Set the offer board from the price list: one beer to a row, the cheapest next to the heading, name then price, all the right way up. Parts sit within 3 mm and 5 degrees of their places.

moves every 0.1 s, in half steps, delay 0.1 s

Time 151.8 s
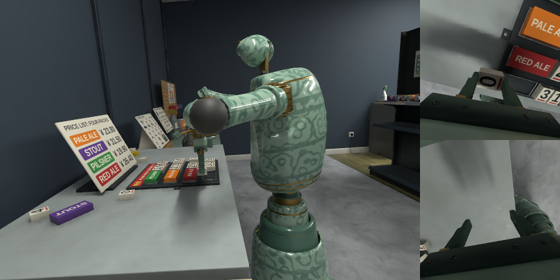C510 R493548609500600500600500499085e556511640 L489565465500600499506501600049e492509396

L511500623503572500500
L511498623503570500500
L510498623503570500500
L510500623501572502500
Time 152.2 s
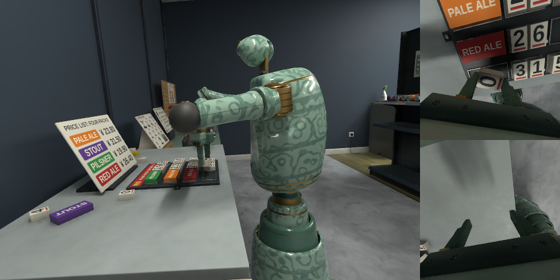C510 R493548609500600500600500499085e556511640 L491565490500600499554500584049e479512423

L510500623501572502500
L511500623503572500500
L509504622503570500500
L510508619503570500500e519542614
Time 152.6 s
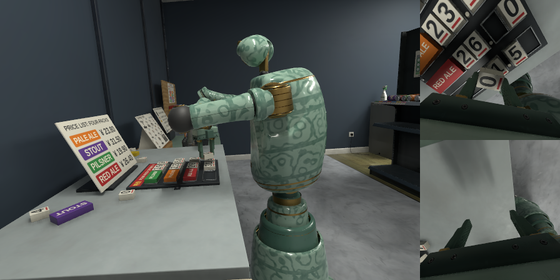C510 R493548609500600500600500499085e556511640 L493565516500600499589500546049e477516450

L509512606503562500500
L507516587504552502500
L503518560504536502500
L501518536503520500500
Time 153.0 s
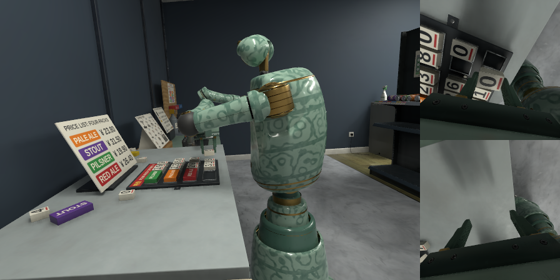C510 R493548609500600500600500499085e556511640 L495568537500600499600500506049e483523467

L499514514501508502500
L498506504
hold
hold
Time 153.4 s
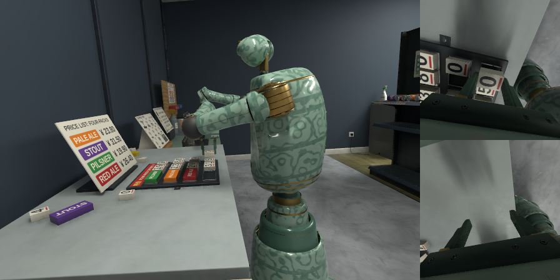C510 R493548609500600500600500499085e556511640 L495570540500600500600500500049e484525469

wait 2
L502510499
L502518499
L500522497
L499522498
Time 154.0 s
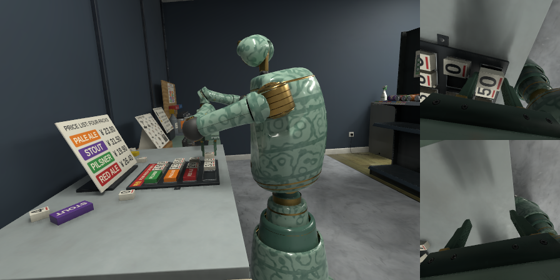C510 R493548609500600500600500499085e556511640 L495573539500600500600500500049e484527469

L500520500
L501518502
L503514500
L499512498
